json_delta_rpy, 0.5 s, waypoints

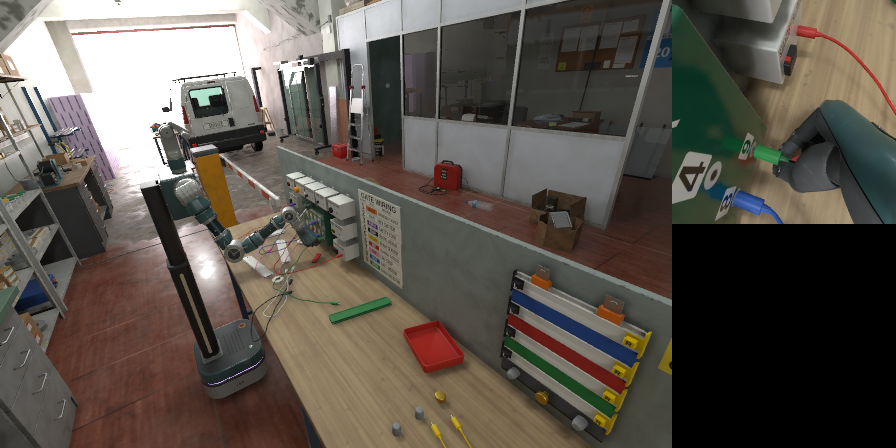R 577 -373 945, 54 34 -77, 1 -92 -39, 0, tips 12 41 124, 17 51 125, 6 44 64, -10 41 57, -21 40 52. Base. Camera 13 -1770 1763, 39 81 -44, 87 -48 -11

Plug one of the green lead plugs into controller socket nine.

{"arm": {"position": {"x": 3.4, "y": 1.1, "z": 0.2}, "rotation": {"roll": 0.0, "pitch": -0.1, "yaw": 0.1}, "thumb": {"thumb_x": 4.0, "thumb_y": 17.0, "thumb_z": -7.0}, "index": {"index_x": 3.0, "index_y": -19.0, "index_z": -8.0}, "middle": {"middle_x": -0.2, "middle_y": 1.0, "middle_z": -1.1}, "ring": {"ring_x": -0.6, "ring_y": 2.7, "ring_z": -1.7}, "little": {"little_x": -0.3, "little_y": 1.7, "little_z": -1.5}}}
